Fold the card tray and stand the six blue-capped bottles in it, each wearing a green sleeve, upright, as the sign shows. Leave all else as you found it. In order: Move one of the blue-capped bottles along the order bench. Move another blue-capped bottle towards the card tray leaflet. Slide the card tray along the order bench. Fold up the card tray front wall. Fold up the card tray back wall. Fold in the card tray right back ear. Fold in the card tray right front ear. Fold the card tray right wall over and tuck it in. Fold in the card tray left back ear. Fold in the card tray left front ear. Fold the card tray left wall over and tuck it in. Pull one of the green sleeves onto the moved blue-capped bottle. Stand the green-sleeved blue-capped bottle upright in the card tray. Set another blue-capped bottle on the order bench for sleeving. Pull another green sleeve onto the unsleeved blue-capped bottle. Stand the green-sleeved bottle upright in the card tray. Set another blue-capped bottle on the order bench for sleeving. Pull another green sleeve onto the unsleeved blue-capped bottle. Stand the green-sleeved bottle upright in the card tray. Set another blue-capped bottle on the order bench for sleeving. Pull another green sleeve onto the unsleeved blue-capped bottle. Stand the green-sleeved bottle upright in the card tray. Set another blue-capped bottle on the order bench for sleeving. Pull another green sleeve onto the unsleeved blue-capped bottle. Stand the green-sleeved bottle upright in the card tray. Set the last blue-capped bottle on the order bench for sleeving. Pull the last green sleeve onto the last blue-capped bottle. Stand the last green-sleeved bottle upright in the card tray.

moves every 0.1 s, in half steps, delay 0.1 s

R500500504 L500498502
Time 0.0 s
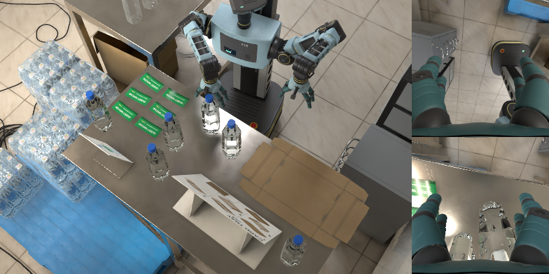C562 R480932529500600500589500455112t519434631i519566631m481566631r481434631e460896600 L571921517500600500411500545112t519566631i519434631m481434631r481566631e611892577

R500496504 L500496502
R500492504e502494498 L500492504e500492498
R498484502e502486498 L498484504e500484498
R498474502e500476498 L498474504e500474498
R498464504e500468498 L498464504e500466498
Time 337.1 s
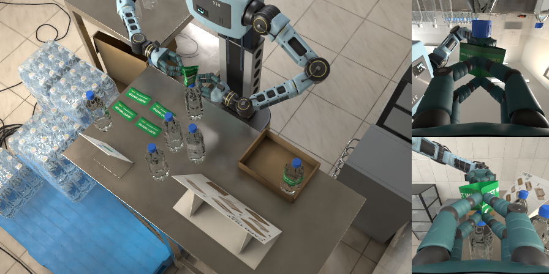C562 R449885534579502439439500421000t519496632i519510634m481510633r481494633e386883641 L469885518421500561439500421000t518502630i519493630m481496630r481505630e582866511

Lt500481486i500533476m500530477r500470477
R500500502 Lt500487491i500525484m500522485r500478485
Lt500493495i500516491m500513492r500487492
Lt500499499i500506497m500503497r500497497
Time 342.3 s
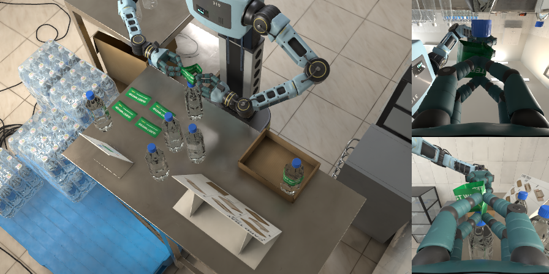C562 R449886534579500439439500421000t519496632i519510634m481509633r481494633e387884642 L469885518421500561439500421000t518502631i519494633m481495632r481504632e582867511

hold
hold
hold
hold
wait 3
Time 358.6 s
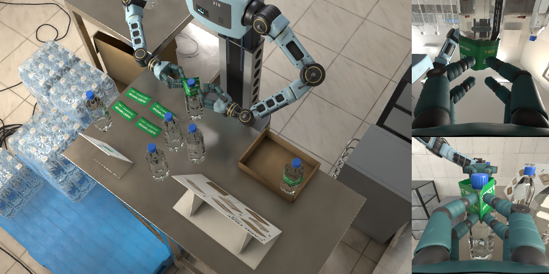C562 R448908534579500439439500421010t519487631i519513631m481513631r481488631e394893642 L472903516421500561439500421015t518515631i519485631m481485631r481515631e580875513

Rt500498500r500497500
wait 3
R494498506 L492502510t500501500i500499500m500499500r500501500
R488498512 L482504516498498500500
R482498516 L474506524
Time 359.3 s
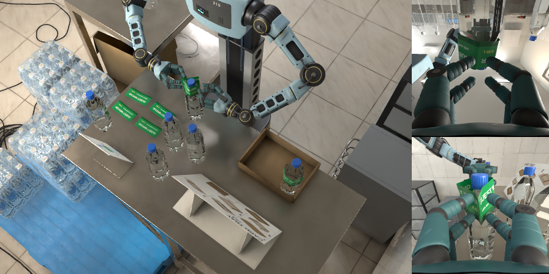C562 R448908534579500439439500421018t519483631i519517631m481517631r481483631e394893642 L471903516421500561439500421015t518516631i519485631m481485631r481515631e580875513

R482498518t500501499i500498499m500498499r500502499 L472508526
R486496514t500501500i500499500m500499500r500501500 L474506524
R492490508 L478504522
R498488504
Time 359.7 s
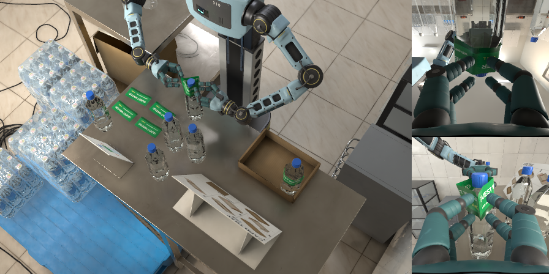C562 R446908536579500439439500421017t519484631i519516631m481516631r481484631e394892644 L467904519421500561439500421016t518516631i519484631m481484631r481516631e578877513

R500486502
L500504504
L502506502
R500496504 L502510500t500499500
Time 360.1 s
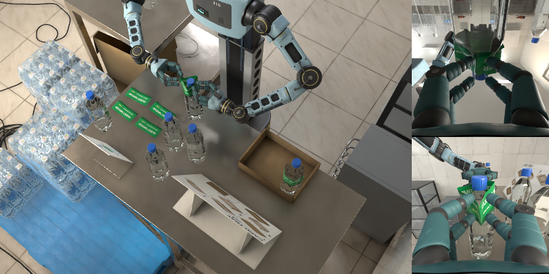C562 R445906536579500439439500421016t519484631i519516631m481516631r481484631e393891645 L466904521420500561439500420017t518517631i519484631m481484631r481516631e577878513

L504510500i500501500
L504512500
L506512500t501499500
L506512498
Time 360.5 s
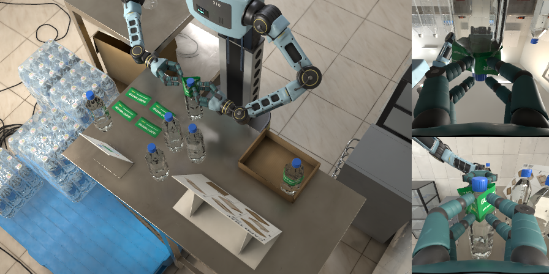C562 R445906537579500439439500421016t519484631i519516631m481516631r481484631e393891645 L466906520420500560440500420018t518517631i519483631m481484631r481516631e577879513

L504512498t501498500
L502508500
Li500502500
L500502504
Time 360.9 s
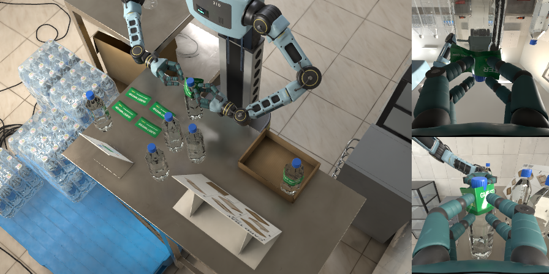C562 R445906537579500439439500421016t519484631i519516631m481516631r481484631e393891645 L467907519420500560440500420018t519517632i519483631m481484631r481516631e577879513

Lt500497499
hold
Li500502499
R502498500
R512496492
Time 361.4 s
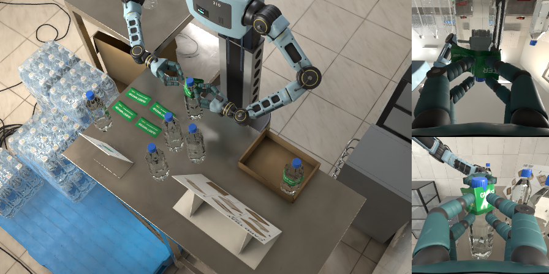C562 R445906537579500439439500421016t519484631i519516631m481516631r481484631e393891645 L467908520420500561439500420014t519515631i519484631m481484631r481516631e577879514

R526494482 Lt500500499
R536494474e502510468 L498500504500502500500
R540492470e502512464 Lt500501500i500501500
R534494474e502510468
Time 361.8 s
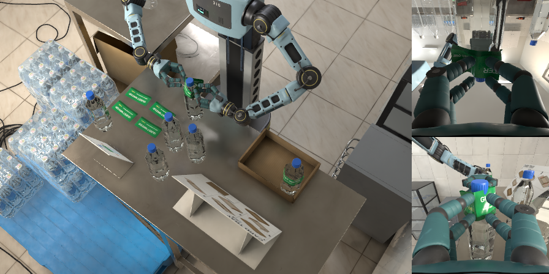C562 R449905534579500439439500421016t519484631i519516631m481516631r481484631e393892643 L467908520421500561439500421014t519515630i519485631m481484631r481516631e577879513

R526496482e502508476
R516498492 Li500500501
Li500499500
R502506502r500502499 L498500510
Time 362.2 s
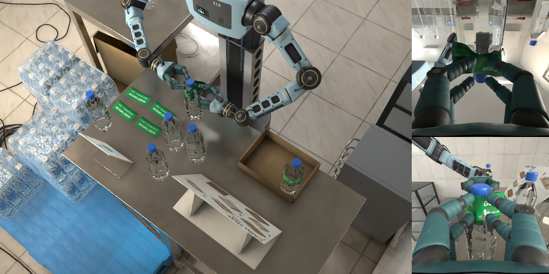C562 R453904531579501439439500421016t519484631i519516631m481516631r481482632e394893639 L467908519421501561439500421016t518517631i519485631m481484631r481516631e577879513

R500514504r500503499 L498502508t501499501
R496520506 L500504506
R494524508r500504499 L502508504
R492526508r500505499 L502512504t501498500
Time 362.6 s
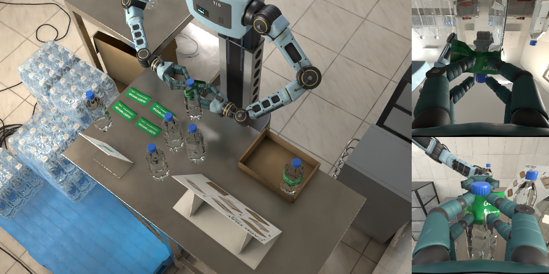C562 R452906531579500439439500421016t519484631i519516631m481519632r481481631e394894639 L468908519421500561439499421017t518518632i519484631m481484631r481516631e577879513

R492528508r500506499 L504516502
R492530506m500496499 L504520502t501497499
R494530506m500495499r500509498 L504522502t501496499
Rm500493499
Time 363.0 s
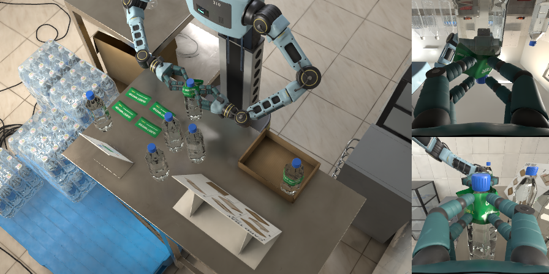C562 R450909533579500439439500421016t519484631i519516631m481520632r481479632e395895640 L468910519420500561439499420017t518517631i519484631m481484631r481516631e576880514

Rm500493498r500511497 L500514504
R504506500m500493498r500509498
Rm500493498
Rr500507498
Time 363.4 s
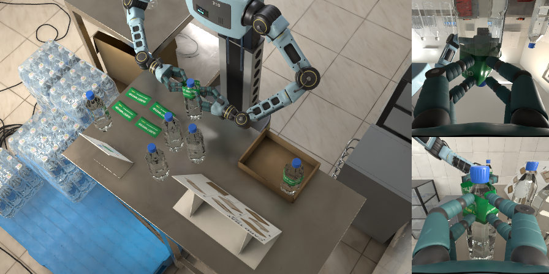C562 R450912533579501439439500421016t519484631i519516631m481518631r481484631e396895641 L468912518421500561439500421016t519516631i519483631m481484631r481516631e576881514

Rm500493498r500507498
hold
R502498500m500493498 L502500504
R490498510 L512498496
R478498520m500493498r500506499 L522498488
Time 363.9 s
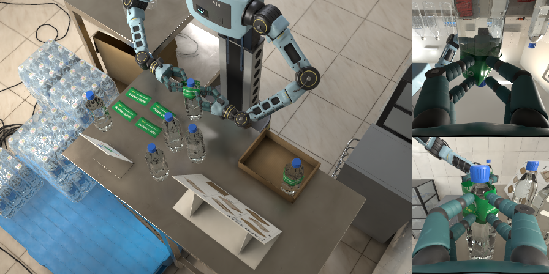C562 R450912533579501439439500421016t519484631i519516631m481516631r481486630e396895641 L469912518421500561439500421015t519515631i519483631m481484631r481516631e576881514

R476506522504500506500 L522506486494500492500t500500499
R482516518510500514500m500501500r500497501 L516514490488500486500t500501500
R490524512516500520500m500504501r500494501 L508520496484500478500t500502500
R492528508518500524500m500505501 L506524498482500476500
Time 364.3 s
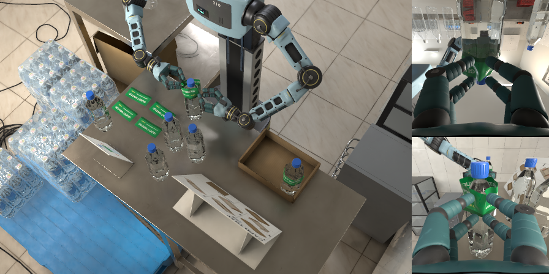C562 R447913535579505439439500421016t519484631i519516631m481512630r481489630e394893643 L472913516421506561439500421015t519515631i519484631m481484631r481516631e578879514

R494528506520500526500 L504526500480500474500
R494528506520500526500m500502501e468462488 L504526498480500476500
R496522506e476470490 L504518500484500482500
hold
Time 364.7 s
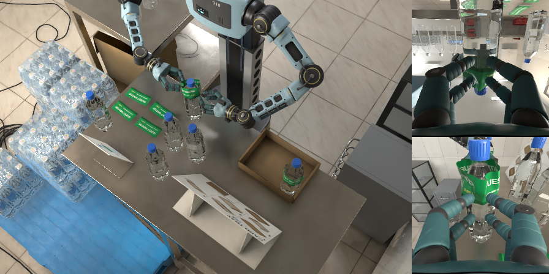C562 R446918536577523441439500421016t519484631i519516631m481516631r481484631e389887642 L472918516423523559439500421016t519516631i519484631m481484631r481516631e579874512

hold
R500500502502500502500
hold
hold
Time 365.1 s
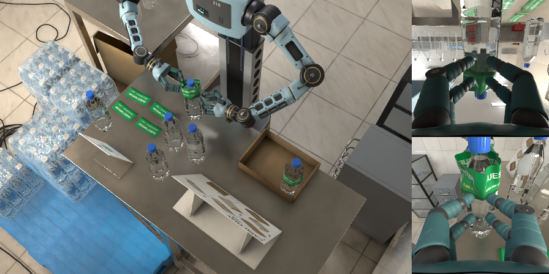C562 R445919536577525441439500421016t519484631i519516631m481516631r481484631e388886641 L472918516423526559439500421016t519516631i519484631m481484631r481516631e579874512

hold
R514504494 L490498510
R524506486 L482498516
R528506484 L478498520
